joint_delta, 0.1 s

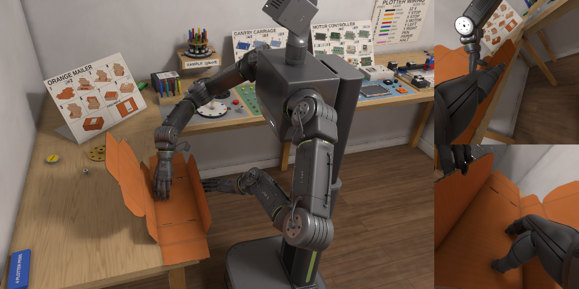R joints 48 32 -73 93 68 -50 -22, 472 -25 865, 0 0 -100, 28 96 0, 63, tips 12 5 105, 17 78 106, 4 83 105, -10 93 100, -24 91 84. L joints 32 56 -94 137 -14 -48 62, 282 65 869, 15 -15 -98, -69 70 -22, 25, tips 47 -87 63, 22 -120 81, 4 -129 86, -14 -120 84, -32 -101 74. Torso joints 800. Base. Camera 522 986 1769, -18 -80 -57, -98 22 1

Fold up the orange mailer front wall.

R492497498487504512486513t500492500i501509499m500505500r500500500l500500500 L582511495470609558452499i500500500m500501500r499499499l499496494 B500500500
